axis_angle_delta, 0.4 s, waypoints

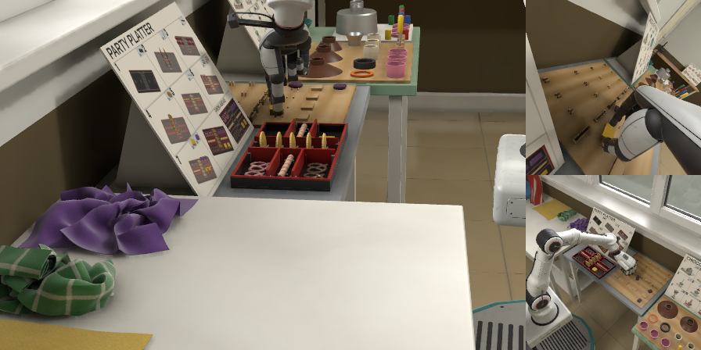R 652 -121 763, 0 0 -100, 38 -93 0, 15, tips 21 40 177, 21 91 178, 9 62 100, -14 57 90, -30 56 80. Base. Camera 169 1582 1266, 27 -89 -35, -96 -28 -4

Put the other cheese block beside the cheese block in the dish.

position: -0.2 0.3 1.7; rotation: -0.89 -0.46 0.08 0.5; gripper: 0.0; thumb: 0.0 0.6 -0.1; index: 0.1 -0.6 -0.1; middle: 0.0 0.1 -0.5; ring: 0.0 0.1 -0.5; little: 0.0 0.2 -0.4
base: 0.0 -0.1 0.0
